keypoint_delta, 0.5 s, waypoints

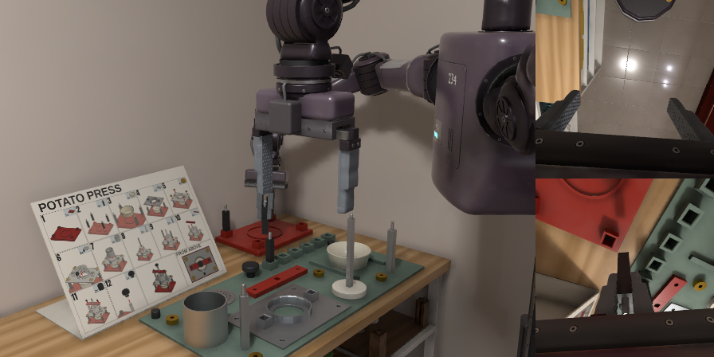R -12 491 1448, -6 98 -19, 98 1 -22, 15. L 40 192 648, 0 100 0, 76 0 -65, 110. Base. Camera 615, 0 26 97, 100 1 0

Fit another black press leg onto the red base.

R492518524492497506453496494 L499500500502500500502501500 B500500500
